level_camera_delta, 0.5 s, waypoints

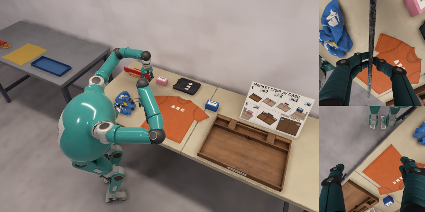R -104 1082 1018, 0 100 0, -31 0 95, 126, tips 0 -75 146, 12 74 147, -12 74 147. L -106 1157 1423, 0 100 0, 95 0 30, 2, tips 0 8 145, 12 -11 146, -12 -11 146. Base. Camera 2176, -1 71 71, 100 1 0

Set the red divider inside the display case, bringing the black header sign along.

R499499501500500500500 L499499501500500500498t500478488i500521489m500521489 B496504518
